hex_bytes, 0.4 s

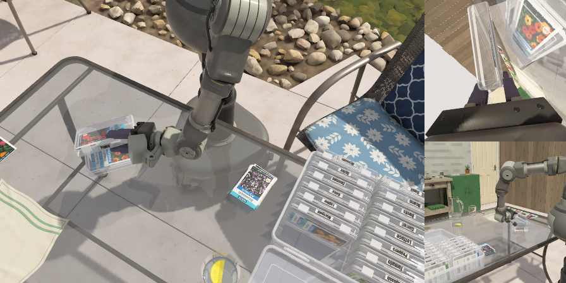R -269 774 510, -96 22 17, 13 90 -42, 33. Camera 905, 0 84 55, 100 0 0

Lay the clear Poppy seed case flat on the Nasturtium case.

86990F84F8077E37FFC05
